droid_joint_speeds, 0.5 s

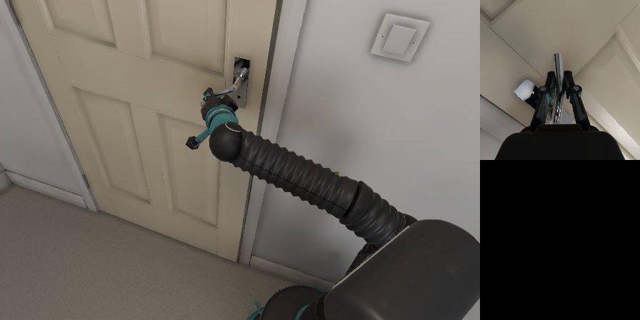R joints -39 -5 88 -70 57 -65, 574 177 976, 94 -26 -22, 34 67 66, 16. Torso joints 59. Camera -57 456 1466, 59 -36 -72, -45 -89 8

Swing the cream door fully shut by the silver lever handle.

[0.18, -0.02, 0.05, -0.03, -0.31, 0.14, 1.00, 0.000]
